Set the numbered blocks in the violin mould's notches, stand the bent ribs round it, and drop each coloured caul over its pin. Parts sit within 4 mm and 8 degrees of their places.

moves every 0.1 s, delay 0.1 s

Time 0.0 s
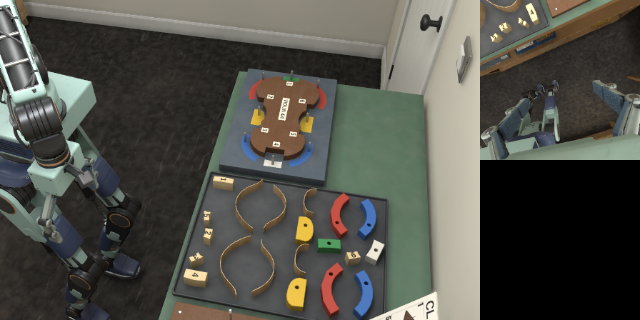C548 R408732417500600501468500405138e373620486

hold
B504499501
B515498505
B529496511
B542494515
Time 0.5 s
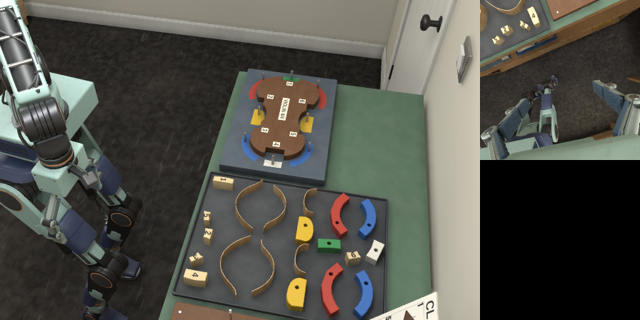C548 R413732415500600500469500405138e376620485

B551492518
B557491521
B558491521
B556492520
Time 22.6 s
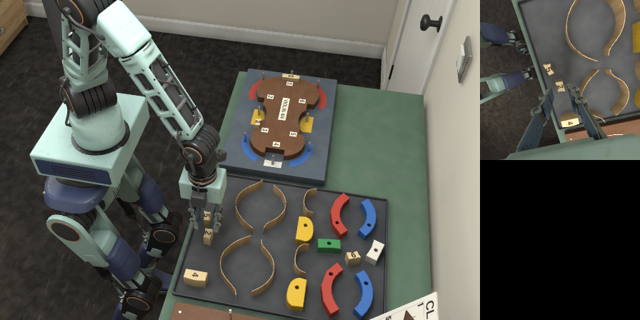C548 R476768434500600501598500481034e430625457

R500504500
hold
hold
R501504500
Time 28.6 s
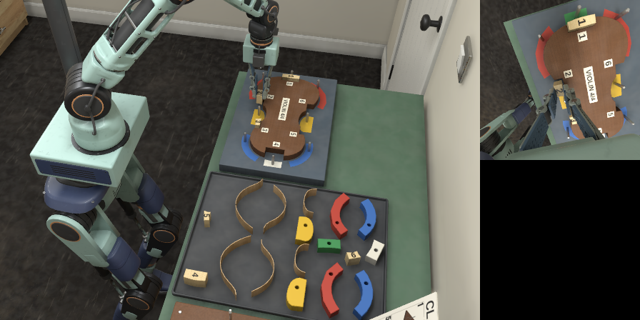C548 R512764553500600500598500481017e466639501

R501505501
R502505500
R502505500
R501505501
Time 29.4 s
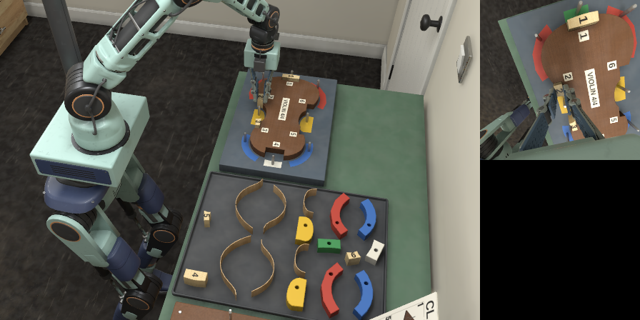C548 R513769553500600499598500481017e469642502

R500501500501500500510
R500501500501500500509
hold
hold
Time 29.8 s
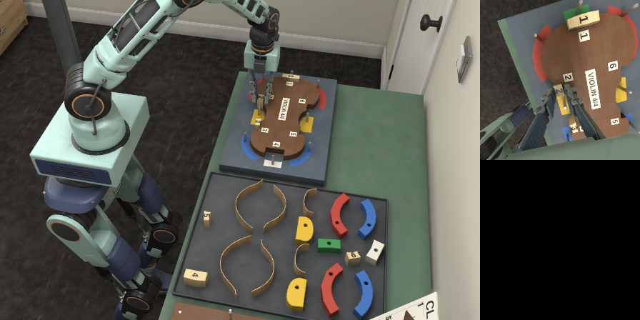C548 R513770553500600500598500481026e469642502

hold
R500500500
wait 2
R500492500
R498484496
R493481477
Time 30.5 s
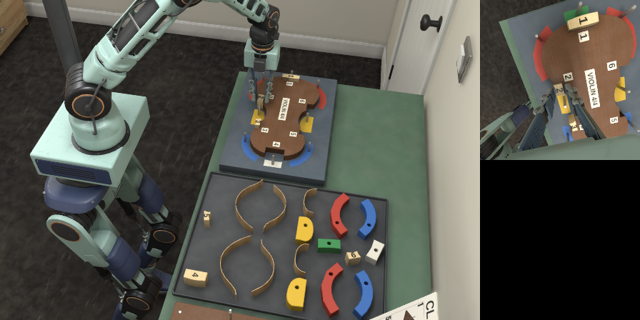C548 R513767553500600500598500481026e468642502

R488483456499501500540
R484489445500501500540
R483496442500500501540e476482468
R482499440500500501536e477485470
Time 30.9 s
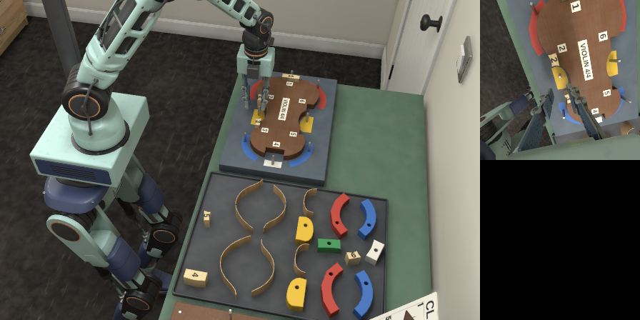C548 R506761531500600501598500480046e456631489

R482500438e475486474
R482500439e475488478
R483501441
R483501440
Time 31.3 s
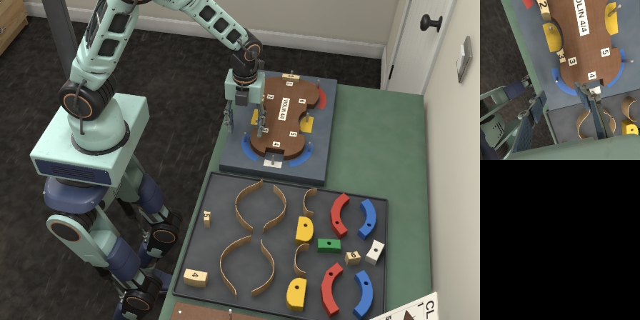C548 R500761508500600501598500480070e448626480

R482500440
R482500440
R483500440
R483500440
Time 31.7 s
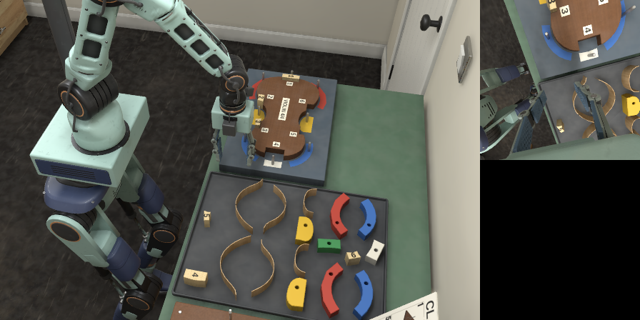C548 R492761481500600501598500480070e437623473

R482500441
R482500440498499501500
R483500440
R483500440
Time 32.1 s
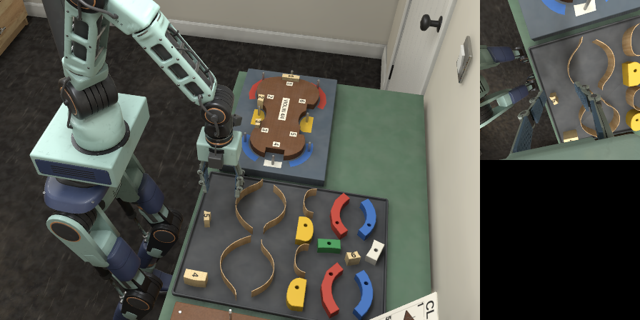C548 R485761455500600501598500481070e431622466

R482500440
R482500441
R483501441
R484504442e492510471
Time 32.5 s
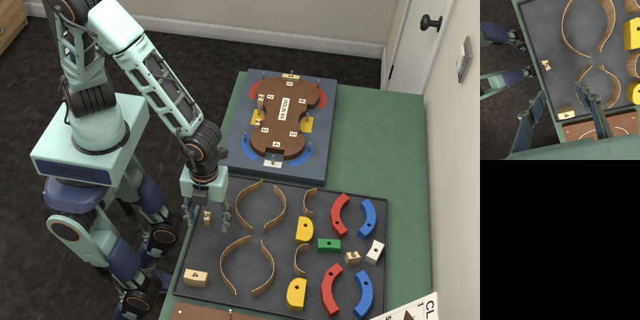C548 R476761425500600501598500481070e426625454

R484508445
R487514457
R491518471
R497514486
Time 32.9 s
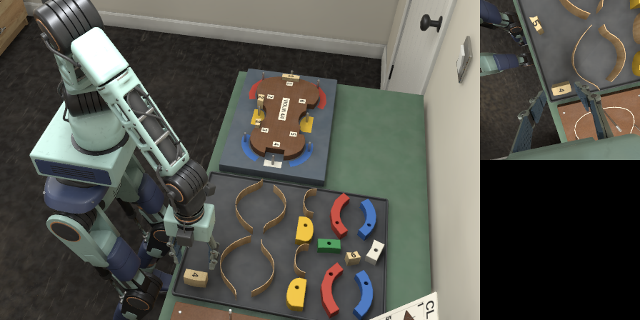C548 R470767406500600501598500481070e424631442

R500508496
hold
R500501501
hold
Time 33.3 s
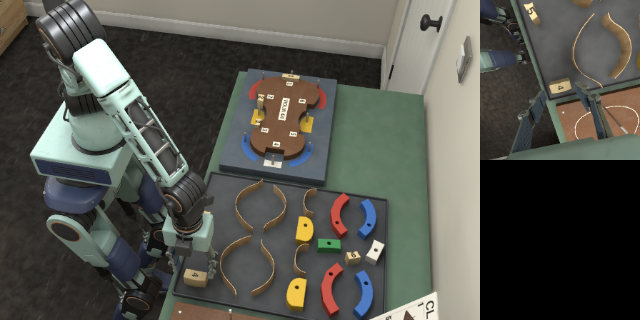C548 R470769405500600500598500481070e425632440

hold
R501504500
R501509500
R501513500
R500514500
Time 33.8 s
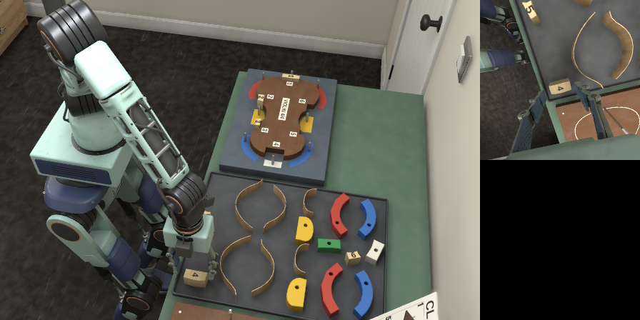C548 R471771405500600500598500481070e426633439

R500511500
R500507500
hold
hold
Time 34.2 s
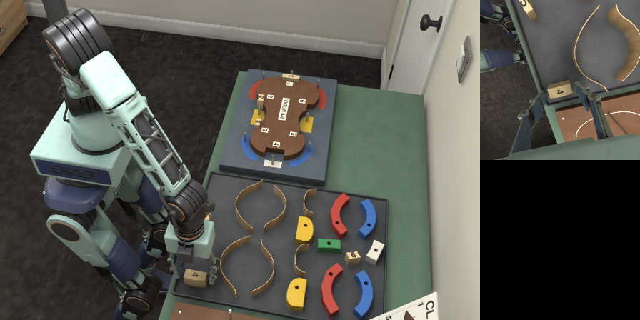C548 R471776405500600500598500481070e428635437

R500500500500500500472
hold
hold
hold
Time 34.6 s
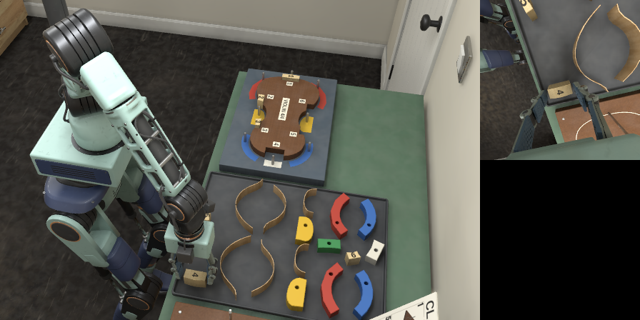C548 R471776405500600500598500481059e428635437

hold
hold
hold
hold
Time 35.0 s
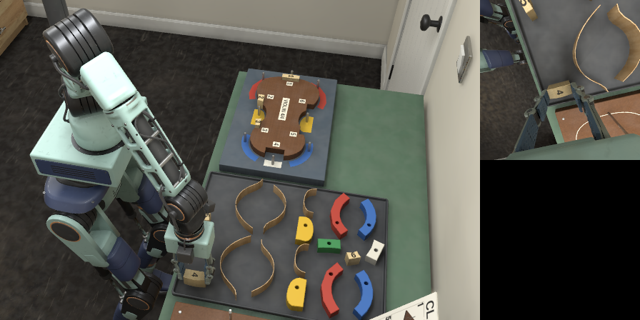C548 R471776405500600500598500481052e428635437

R500492500
R500482501
R503465508
R509454516
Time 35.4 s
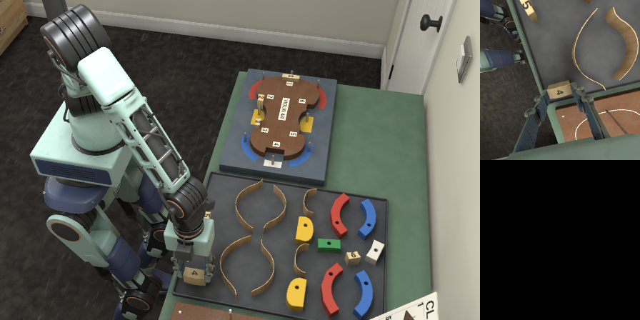C548 R471773405500600500598500481052e426633439

R518460532
R526475547
R530488555
R531495557
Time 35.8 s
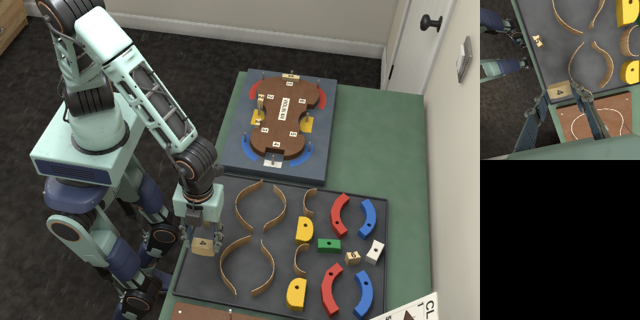C548 R478756418500600499598500481052e424625453

R530499557
R531501557
R531501557
R531500557
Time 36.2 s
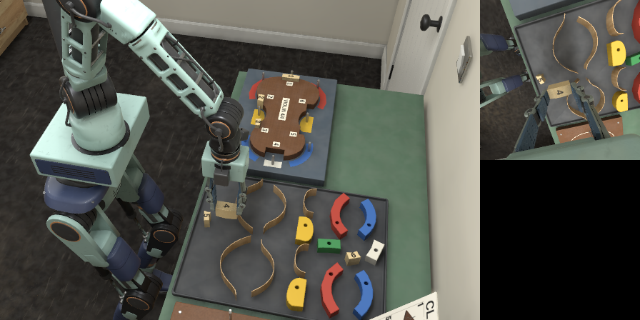C548 R491755443499600499598501481052e430623461

R531500556
R531500556
R532500557501500499500
R531501556
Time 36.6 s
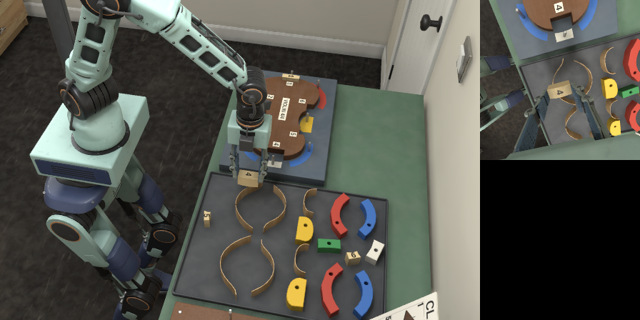C548 R504755468499600499598501481052e440625466

R530502555
R528505552
R522511541
R515516526
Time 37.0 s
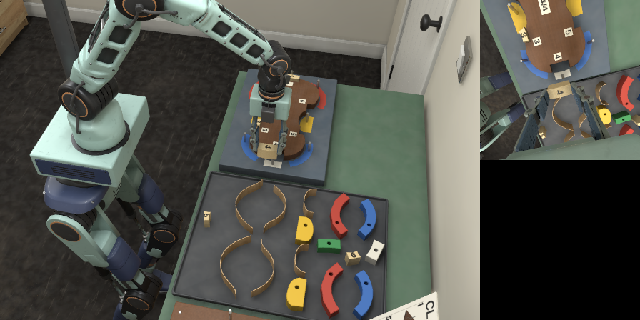C548 R518757495499600499598501481052e455632473

R508514513
R502509503
R500504500
hold
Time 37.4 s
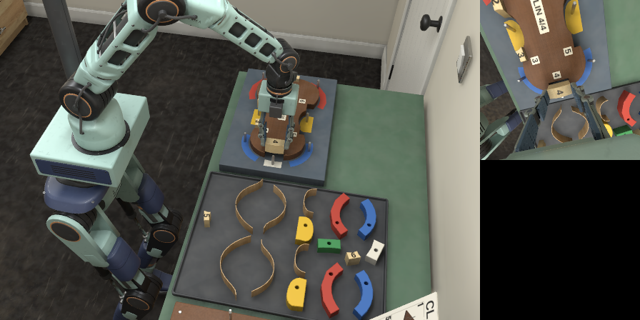C548 R521762500499600500598501481052e459634474

hold
hold
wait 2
R500502499
R500504499
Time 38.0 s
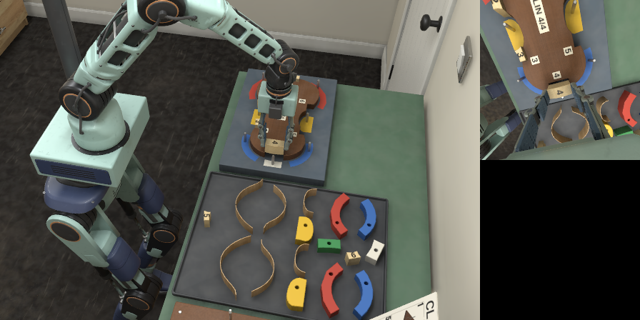C548 R521763500500600500598500481052e459634474

R500505500
R500505501
R500505500
R500505500
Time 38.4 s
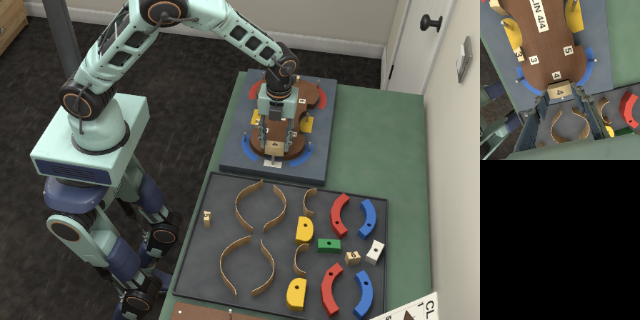C548 R521764500500600500598500481052e461635474

R500505501
R500505501
R500505501
R500505501
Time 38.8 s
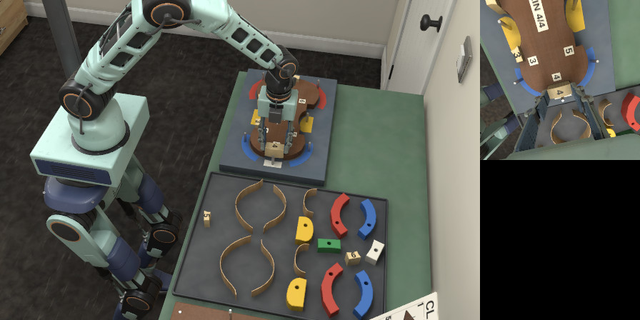C548 R521767500500600500598500481052e462636474

R500504501
R500504501
R500504500
R500502500500500500510
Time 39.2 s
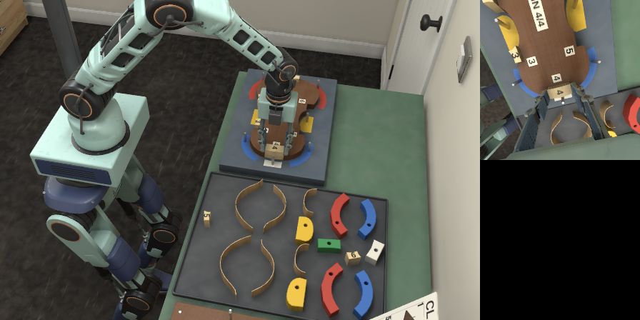C548 R521769500500600500598500481052e463637475

R500501500500500500508
hold
hold
hold
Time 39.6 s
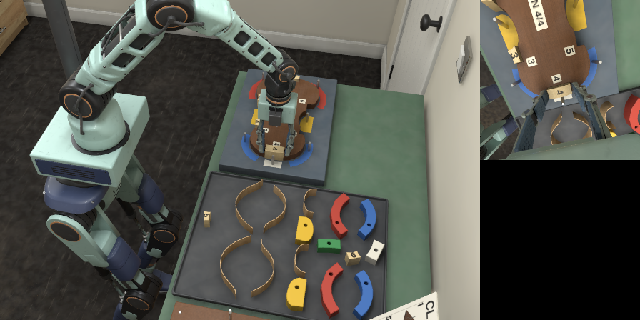C548 R521769500500600500598500481060e464637475

hold
R500492500
R497484497
R485481484500498500500
R472483469500496500473
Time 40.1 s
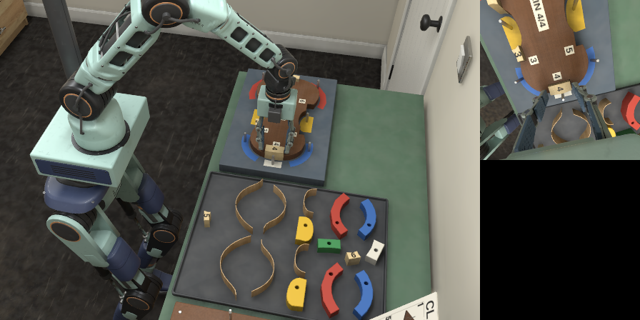C548 R520765499500600500598500481060e461636474

R464488460500495500500
R460494457500494501500
R459499456500493501500
R460500456500494501500
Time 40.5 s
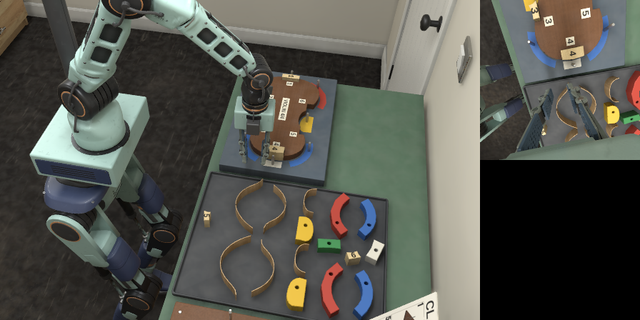C548 R504760482500600500599500489033e446627469

R460501456500494501500
R459502456500494501500
R460506457500494501500
R464510460499494501500
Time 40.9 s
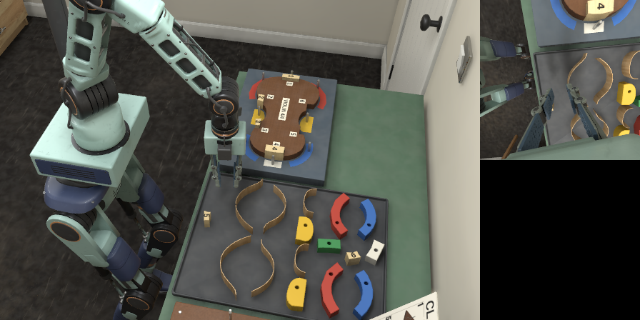C548 R484762460500600501600500500033e430622465

R472515469499495500500
R482518480499497500500
R490515490
R498508498
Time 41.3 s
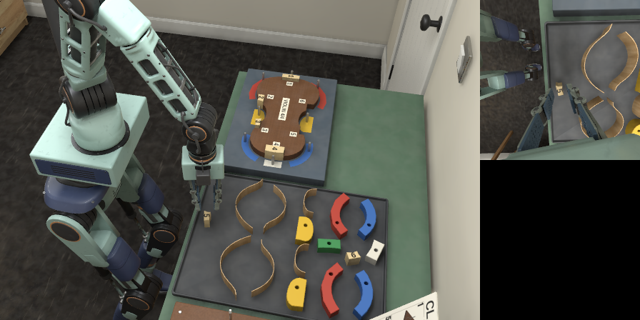C548 R476768450500600501600500504033e428623461

R500503500
hold
R500500500
hold
R500501501
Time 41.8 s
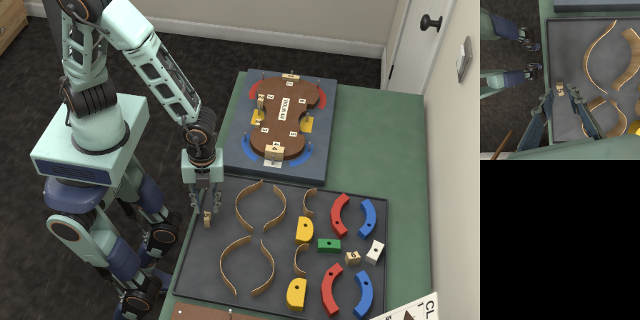C548 R476769450500600500600500505033e430624460

R500505500
R500509500
R501512500
R500513500
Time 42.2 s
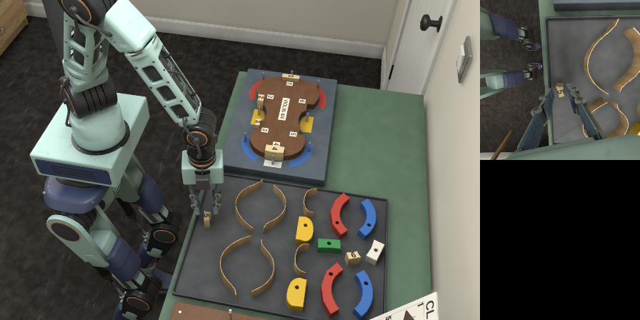C548 R476772450500600500600500505033e433625458

R500511500
R500507500
hold
hold
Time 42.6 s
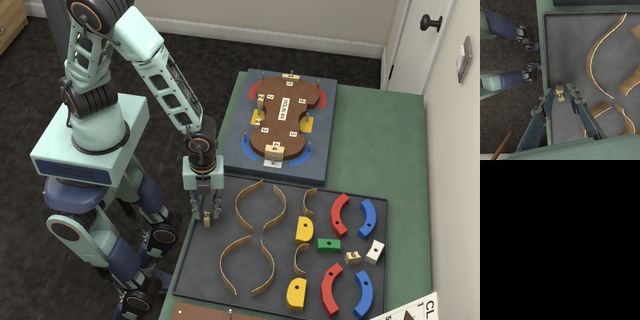C548 R476776450500600500600500504033e436627456

R500500500500500500475
hold
hold
hold
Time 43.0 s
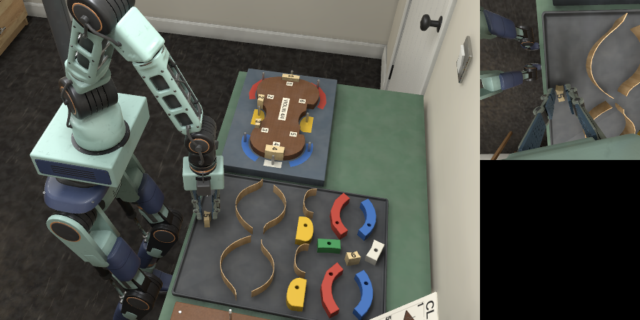C548 R476776450500600500600500504017e436627456

hold
hold
hold
hold
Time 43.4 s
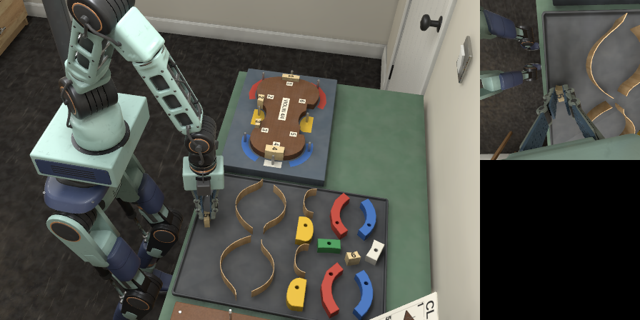C548 R476776450500600500600500504016e436627456

R500493500
R500483500
R504467504
R510456511500501500500
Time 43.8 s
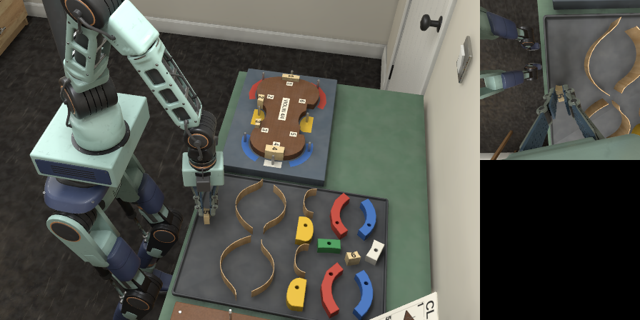C548 R476771450500600500600500504016e433625458

R522461524501502501500
R534474536501503501500
R542486543501504500500
R542494545501505500500e524507496
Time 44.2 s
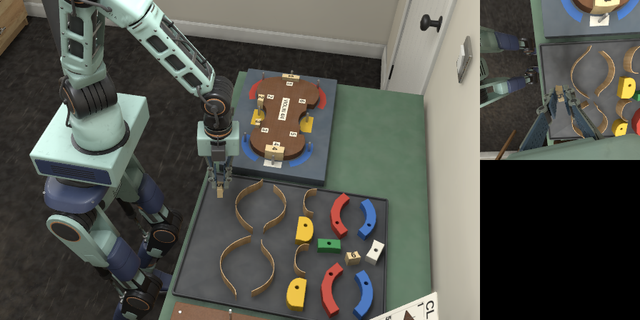C548 R487756462499600500600501501016e427621468

R542498545501504499500
R542500544500504499500
R542500545500504499500
R543500545501504499500
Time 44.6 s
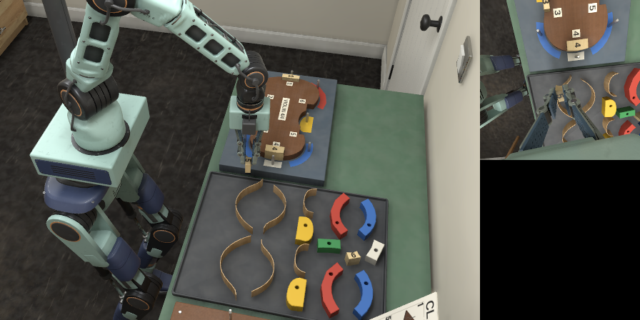C548 R507755484499600500600501493016e444626468

R543500545501504499500
R542500544501505499500
R541500544500505499500
R541501545500504499500
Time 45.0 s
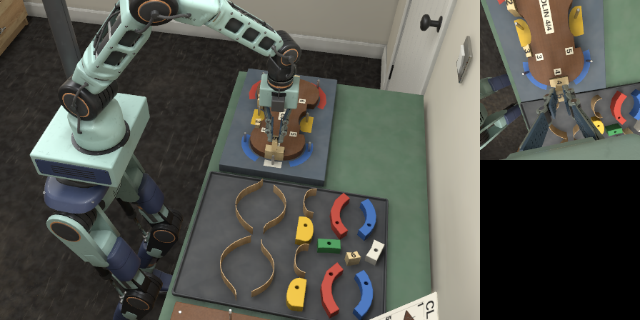C548 R526755504499600500599501486016e460635474

R540503543500504499500
R539505541501504499500
R530511531
R519516520500501499500
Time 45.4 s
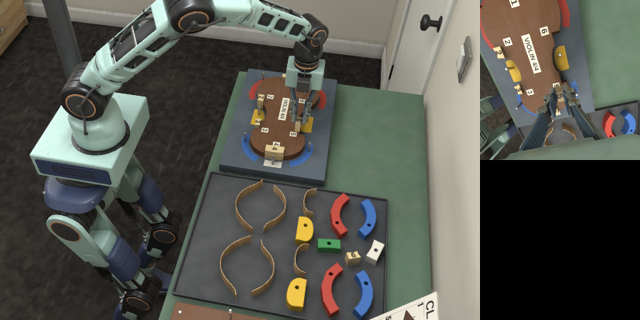C548 R542758521498600500598502481016e474647483

R509514509
R503509502
hold
hold
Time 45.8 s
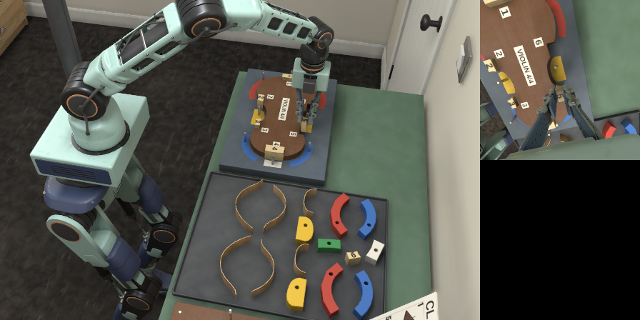C548 R544763523499600500598501481016e477650485

hold
hold
R500501500500501500500
R500503500
R500505500
